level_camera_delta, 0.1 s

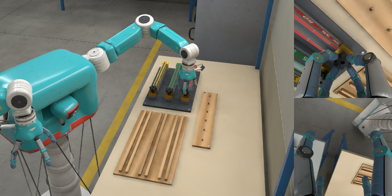R -355 727 769, 0 100 0, 64 0 77, 126, tips 0 -73 123, 72 0 123, 0 72 123, -72 0 123. L 194 921 1422, -1 100 1, 95 1 -31, 25, tips 0 18 121, 22 0 123, 0 -20 123, -21 0 122. Base. Camera 1871, 0 56 83, 100 0 0

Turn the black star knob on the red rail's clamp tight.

R501500500 L501502501499554501485t500477486i462500473m500535474r537500474 B500500500
